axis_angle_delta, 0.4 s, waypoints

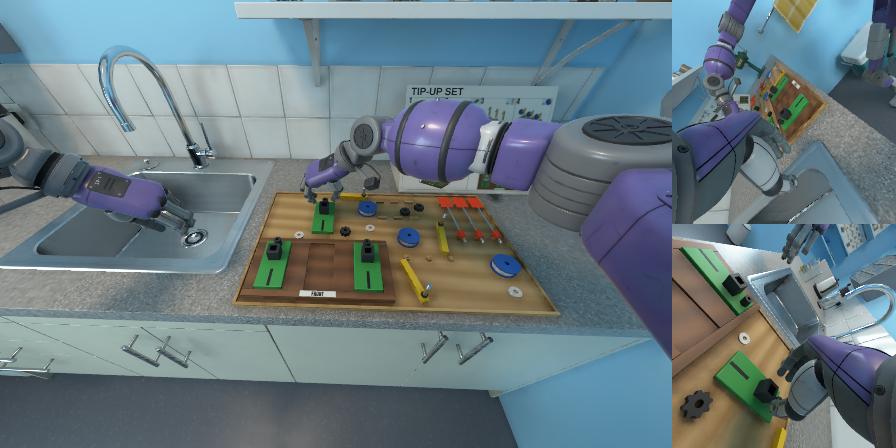R 629 51 68, 37 0 -93, 0 100 0, 36, tips 15 21 124, 24 73 126, 6 72 125, -10 40 66. L 460 333 117, 34 0 -94, -1 100 -1, 33, tips 15 -23 124, 24 -71 126, 7 -71 125, -10 -40 66. Base. Head 2 44. Camera 163 3 422, 72 3 -69, 4 -100 0

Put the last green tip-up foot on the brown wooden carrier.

right position: 0.0 -0.1 -0.6; rotation: 0.40 -0.91 -0.11 0.2; gripper: 3.6; thumb: 0.0 0.0 0.0; index: 0.0 0.0 0.0; middle: 0.0 0.0 0.0; ring: 0.0 0.0 -0.1
left position: 0.0 0.0 0.0; rotation: -0.41 -0.86 0.28 0.4; gripper: 3.3; thumb: 0.0 -0.1 0.0; index: 0.0 0.1 0.0; middle: 0.0 0.0 0.0; ring: 0.0 -0.1 -0.1
base: 0.0 0.0 0.0
head: -0.2 -0.1
